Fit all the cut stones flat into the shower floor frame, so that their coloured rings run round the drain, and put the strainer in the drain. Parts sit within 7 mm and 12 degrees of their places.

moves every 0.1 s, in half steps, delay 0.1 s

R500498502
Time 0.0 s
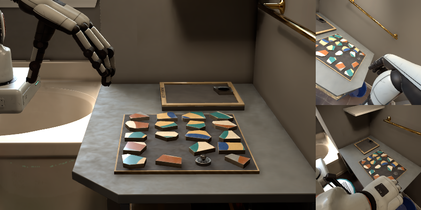C518 R453569512499600501600501502136t521485675i530648677m506649678r482650673l460647646e381480599

Ri499500500m500498500
Ri497500500m500473498r500485502l500497502
Ri494500500m501437479r501441491l502469509
Ri493500499m502423446r502417458l509424494
Rm503446440r503431425l510415454
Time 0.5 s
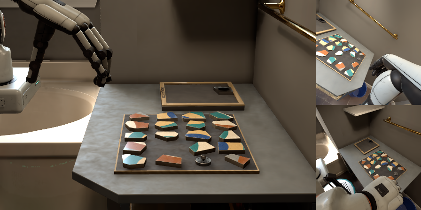C518 R453569512499600501600501502118t521484675i525648677m506599665r483606670l462625654e381480599

Rm502479458r502470435l506447436
Rl501487453
Rm500499491r501500492l500501479
Rm500500494r501500498
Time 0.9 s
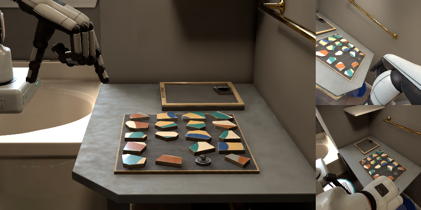C518 R453569512499600501600501502097t521484675i522643678m509562611r485557596l469555591e381480599

R500502502l501501496
R500512502r500500499l501501498e500514500
R499526504e500528502
R497538504e500538502
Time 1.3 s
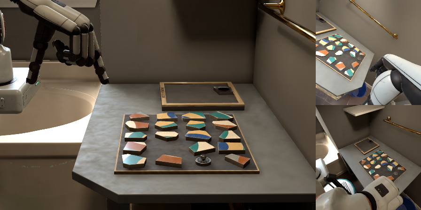C518 R453571512499600501600501502097t521484675i522643678m509562606r486557594l470556585e381483599

R500546502e500542498
R500550502e500544498
R500544502e500542500
R498538502e500540500
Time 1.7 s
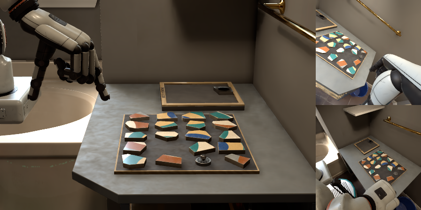C518 R453581512499600501600501502097t521484675i522643678m509562606r486557594l470556585e381493599

R498538502e500540500
R500538502e500540500
R500538502e500540500
R500538502e500540500
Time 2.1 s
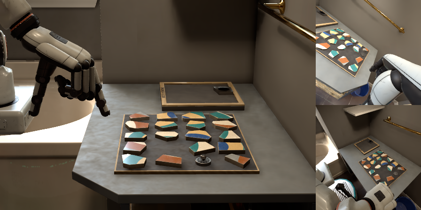C518 R453590512499600501600501502097t521484675i522643678m509562606r486557594l470556585e381501598

R500538502e500542502
R500540502e500542500
R500538502e500540500
R500538502e500540500
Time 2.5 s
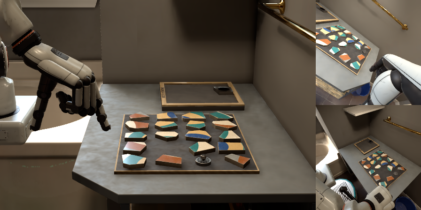C518 R453599512499600501600501502097t521484675i522643678m509562606r486557594l470556585e381510598

R500532502e500540502
R500520502e499534504
hold
hold
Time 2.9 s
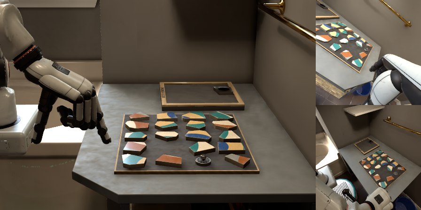C518 R453605512499600501600501502097t521484675i522643678m509562606r486557594l470556585e381517599

hold
hold
hold
B501499500
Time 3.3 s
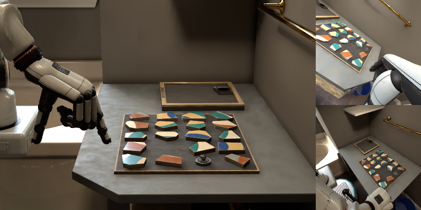C518 R453605512499600501600501502097t521484675i522643678m509562606r486557594l470556585e381517599

B504491500
B510477500
B516463500
B520454500
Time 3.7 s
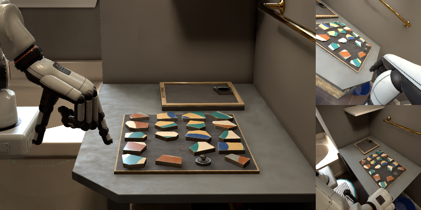C518 R455604506500600500600500502097t521484675i522643678m509562606r486557594l470556585e385516590

B521451500
B520453500
B517461500
B511473500
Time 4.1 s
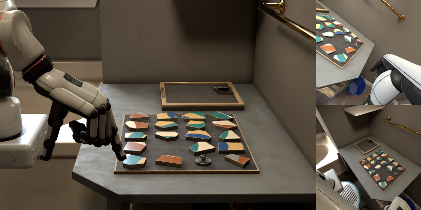C518 R465605485499600501600501502097t521484675i522643678m509562606r486557594l470556585e394517570

B505488500
hold
hold
hold
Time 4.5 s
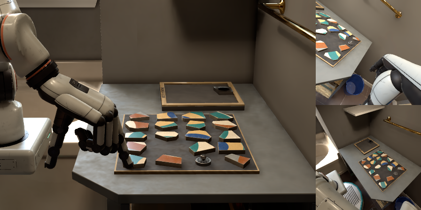C518 R467605481499600501600501502097t521484675i522643678m509562606r486557594l470556585e395516568

hold
hold
hold
R502502514500506500500t500502501i499500500
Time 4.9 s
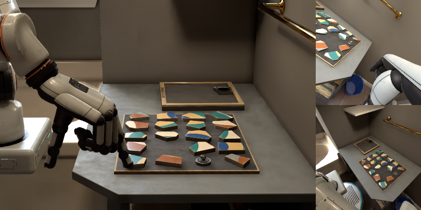C518 R467605481499600501600501502097t521484675i522643678m509562606r486557594l470556585e395517567

R503506529500512500500t500507501i500494500
R508510550500522500500t500511501i500490500
R511514569500532500500t500514501i500489500
R514516585498538500500i500490500
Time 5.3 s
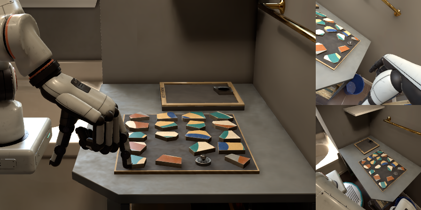C518 R468607488499600502599501490085t521492676i522634678m509562606r486557594l470556585e392512578

R516516590498542500500i500489500
R516516588498540500500t500503498i500490499
R513514581500536500500t500508500i500490500
R513510571500532500500t500511500i500488495
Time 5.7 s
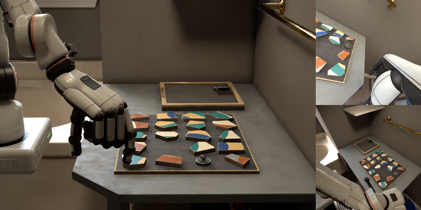C518 R471611507499600501592501460067t522503677i522620678m509562606r486557594l470556585e385508596

R510508560500528500500t500511500i500488489
R509508554500524500500t499510500i501488482
R508506550500522500500t500509498i502489484
R509504544500520500500t500510493i502490491
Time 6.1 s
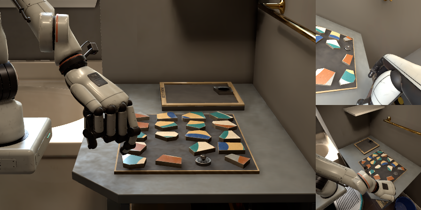C518 R474613519499600501581501442045t521516677i522603662m509562606r486557594l470556585e378508605

R509504542502518500500t501511485i502490497
R507506542502518500500t501511480i501490499
R507506542502518500500t501511485i501489500
R507504544502520500500t501510493i500495500
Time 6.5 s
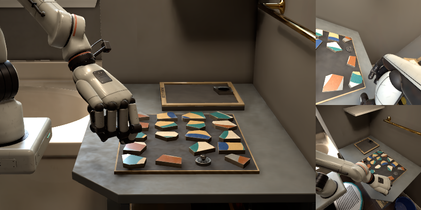C518 R475614528500600501572501431024t523531658i525590657m509562606r486557594l470556585e374508608

R509504546500522500500t501508498i500496500
R510504550500522500500t501506500
R511506557502526500500t501505500
R512506565502532500500t500501500
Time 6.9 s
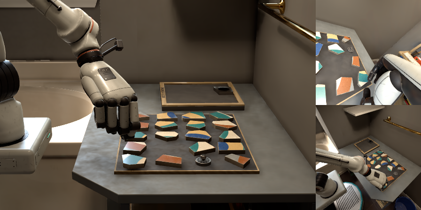C518 R477615539500600501560501420012t524541655i525586657m509562606r486557594l470556585e370508608

R514506575502536502500t501503498i501494497m500500498r500500498l500500498
R516504586502540502500t500502500i500499500m500500499r499500500l500500499
R518506590502542502500t500505500m500500501r500500501
R515510581502538502500t500502501i500501501m500500501r500500501
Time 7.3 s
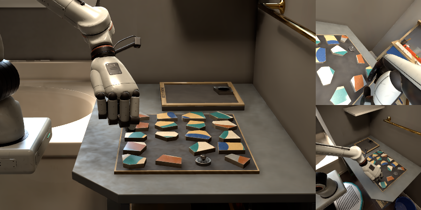C518 R480616555500600500534500406007t524544654i525584656m509562604r486557593l470556584e373508604

R511518569504530503500t501506498i501495497m500500498r500501498l501500499
R508524548504522501500t500502500i500500499m500500501r500501500l501500500
R505528529504514503500i500501500m500500501
R502518512r500500501l500500501
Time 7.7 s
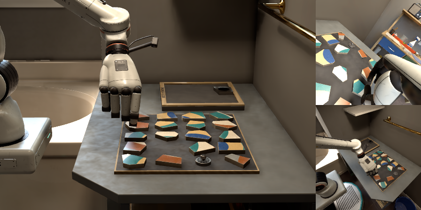C518 R483620568501600499514499401002t525549654i526583655m509561605r486557593l470556584e381508603

hold
R498500500504500501500
hold
hold
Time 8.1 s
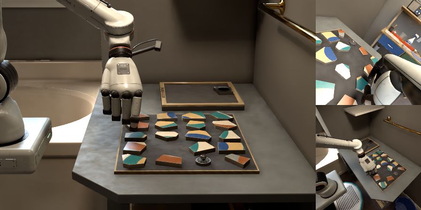C518 R483621569500600501512501401003t524548655i526584656m509562605r486557594l470556585e382508603

hold
R500504500
R500510498498502500500
R500512498
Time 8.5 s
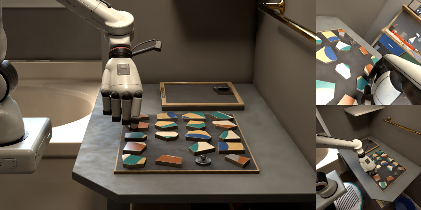C518 R483622569500600500512500401003t524548655i526584656m509562605r486557594l470556585e383508603

R500510498500502500500
R500508498500502500500
R500508498
R498508500
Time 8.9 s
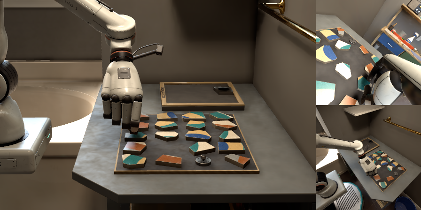C518 R483625569499600500511500401003t524548655i526584656m509562605r486557594l470556585e385508603

R498508500
R498508500
R500508500
R500508500
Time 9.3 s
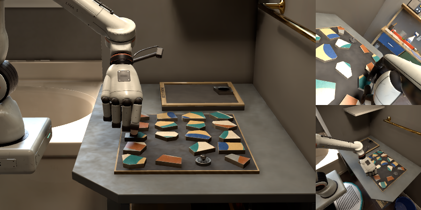C518 R483627569499600500511500401003t524548655i526584656m509562605r486557594l470556585e386508603

R500506498
R498506498
R498498500i499501501
hold
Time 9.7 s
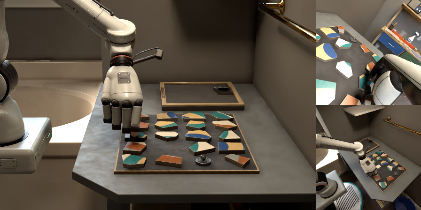C518 R483627569500600500511500401003t524548654i526584656m509562605r486557594l470556585e387508603

hold
R500500500
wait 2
R500498498t500495500i499507501
R500496498500498500500t500489500i498515501
R500496498t499489500i497517500
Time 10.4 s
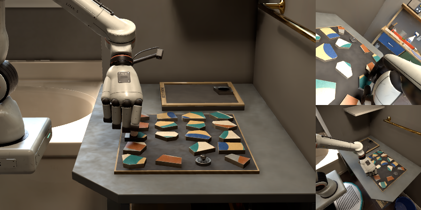C518 R483627569499600500511500401012t524543655i524591657m509562606r486557594l470556585e386508603

Rt499492501
Rt500497500i500501499
Rt500499500i501496500
hold
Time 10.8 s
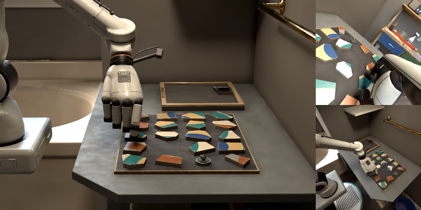C518 R483627569499600500512500401024t524536655i524600656m509562606r486557594l470556585e386508603

hold
Ri500499500
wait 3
R500504500
R500508500
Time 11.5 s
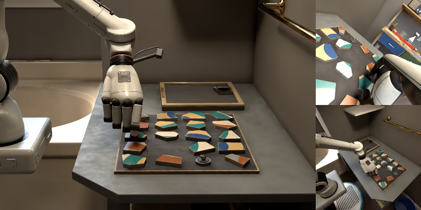C518 R483627569499600500512500401022t524536655i524597657m509562606r486557594l470556585e387508603

R498506500
R498502500
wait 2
Rt500505500i500495500
hold
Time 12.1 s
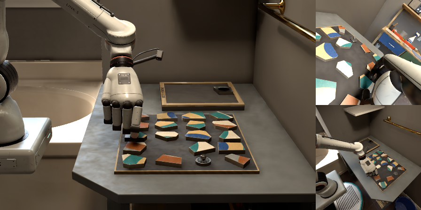C518 R483628569499600500512500401022t524536655i524597657m509562606r486557594l470556585e387508603

Ri501495500
Rt500498499i500499499
Rt501503498i501495498m500500498r500500498l500500498
Rt501509497i502490496m500499495r500500496l501500496
Rt501509497r500500496
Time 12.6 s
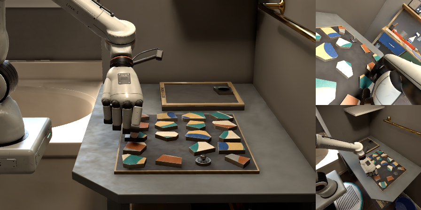C518 R483628569499600500512500401017t524538654i524593656m509562604r486557593l470556583e387508603

Rt501511496i502489496m500500495r500500496l501501496
Rm500500495r500500496l501501496
Rt501512496i502488495r500500496
Rt501513496m500500496r500501496l500501497
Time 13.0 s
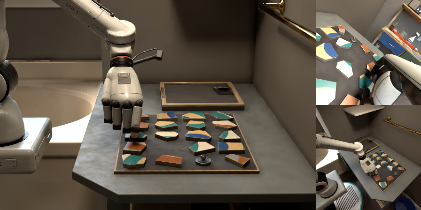C518 R483628569499600500512500401017t524539655i525593656m509561597r486557587l470557578e387508603

Ri502487495m500500496r500501496l500501497
hold
R500492500t501514495i502486494m500501497r499501497l500501497
R498480500
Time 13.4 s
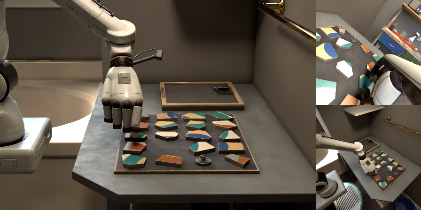C518 R483628569499600500512500401017t524539655i524592657m509561593r486558583l470558575e387508603

R503464507m500501497r499502498l500501498
R511454520500496500500
R521458544500492502500m500502498r500502498
R531470570500490500500
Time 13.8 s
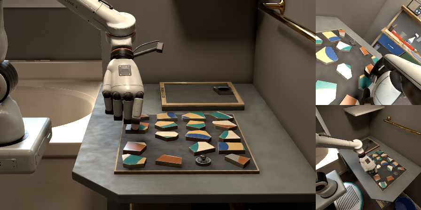C518 R485620572500600500514500401017t524539655i524592657m509562590r486560581l469559573e384508603

R540484592502486500500
R547494607502484500500
R551500612502482500500
R550500614502482500500
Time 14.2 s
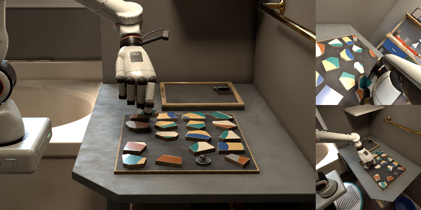C518 R494617592499600499523499403018t524539655i524592657m509564589r486560580l469559572e391509606

R549498611502482500500
R551500612504480501500
R550500614504480499500
R550500614504482499500
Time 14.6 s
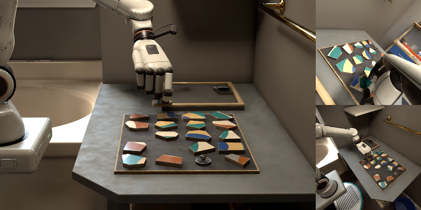C518 R505617617499600498537499407018t524539655i524592657m509564589r486560580l469559572e402511612

R550498614504482499500
R551500610502482498500
R551500612502480498500
R550500614504480499500
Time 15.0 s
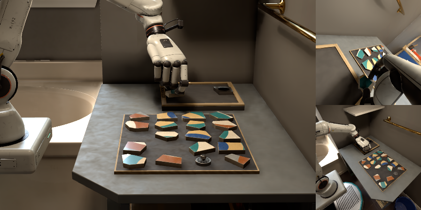C518 R516617641499600498548499412018t524539655i524592657m509564589r486560580l469559572e413517622

R548500605504482499500
R540506588502486498500
R530512566502488498500
R519516544
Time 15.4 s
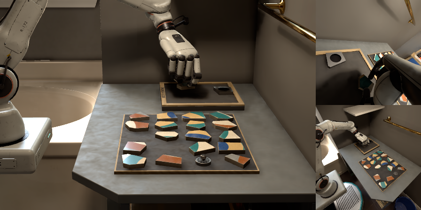C518 R526618662499600498558499419018t524539655i524592657m509564589r486560580l469559572e422524632

R511512522504496499500
R505506507
hold
hold
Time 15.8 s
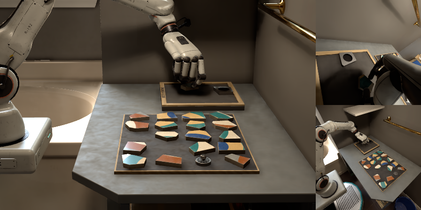C518 R528621667499600499560500420018t524539655i524592657m509564589r486560580l469559572e423525634

hold
R498498500500500498500
hold
R500502498500498498500
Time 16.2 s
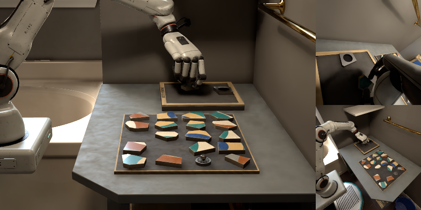C518 R528621667499600500560500420018t524539655i524592657m509564589r486560580l469559572e423525634

R501508496500496498500
R501514496500498498500
R498516498
R498514498
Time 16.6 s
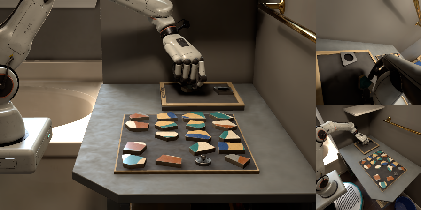C518 R528623667500600500561499421018t524539655i524592657m509564589r486560580l469559572e423525634

R498508500
R498502498
hold
hold
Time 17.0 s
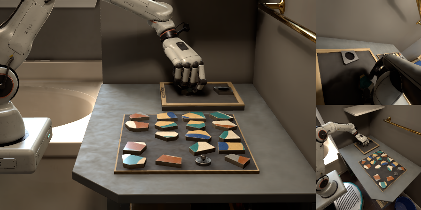C518 R528625667501600500561499421018t524539655i524592657m509564589r486560580l469559572e424526634

hold
hold
hold
R496496497
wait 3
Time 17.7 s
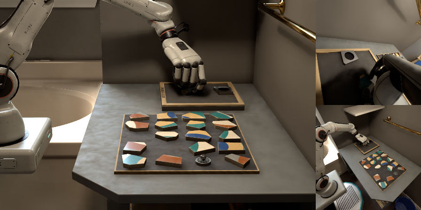C518 R528625667501600500561499421018t524539655i524592657m509564589r486560580l469559572e423525634

Rt501511496i502490496
Rt500504499i501496499
Rt500499500i500501500
Rt500498500
Rt500497500i500502500
Rt500498500i500503500m500499504r500499502l500499502
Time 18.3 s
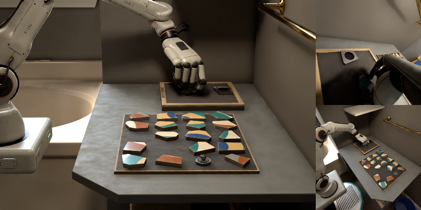C518 R528625667501600500561499421020t524538655i524593657m509564589r486560580l469559572e423526634

Rm500499508r500496505l501496504
Rm500499508r500498508l501497507
Rt500501500m500500509r500499505l501499505
Rm500499508r500500503l501500503
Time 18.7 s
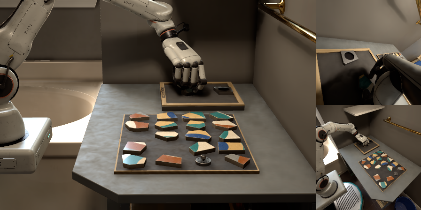C518 R528625667501600500561499421022t524536655i524596657m509563597r486558586l469555578e423525634

Rm500499506r500500503l500500502
Rm500499503l500500502
Rr500500503l500500502
R498496498t499498500i499503500m500500501r500500503l501500502
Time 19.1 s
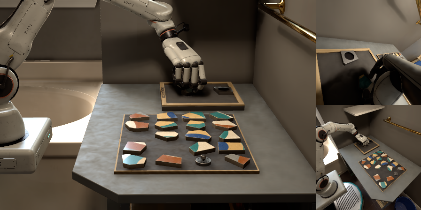C518 R528625667501600500561499421020t524537655i524596657m509562605r486558590l469556581e423525634

R498490498t499494500i499506500r500500503l501500503
R497480495500502500500r500500503
R491464482500510500500l500500502
R485456465500520500500
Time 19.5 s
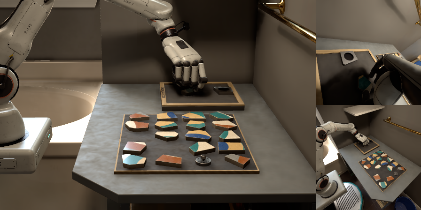C518 R528623666500600500560499420028t523532655i523601657m509562605r486557594l470556584e422524633

R476466435500538500500
R468484412500552500500
R461496390500564502500
R457498379500572502500
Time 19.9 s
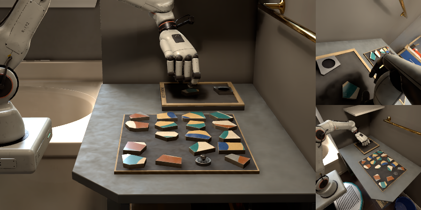C518 R522617652501600500533500406029t523531655i523602657m509562605r486557594l470555585e421522628

R456500375498574502500
R455500377497574504500
R453502377499574504500
R456500375499574504500
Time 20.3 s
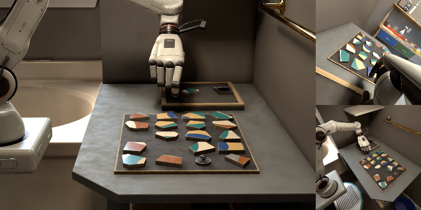C518 R513617625501600500479500402029t523531655i523602657m509562605r486557594l470555585e423521620

R456500375497574504500
R454500375497576504500
R452500375499576504500
R453500377499574504500
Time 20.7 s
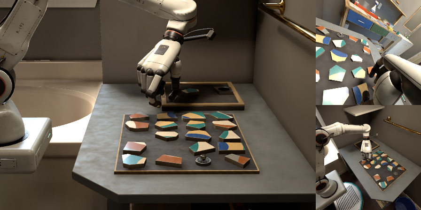C518 R504617599501600500430500428029t523531655i523602657m509562605r486557594l470555585e425520609

R455500377499574504500
R456500375499574504500
R454500375500574502500
R453502379498572502500
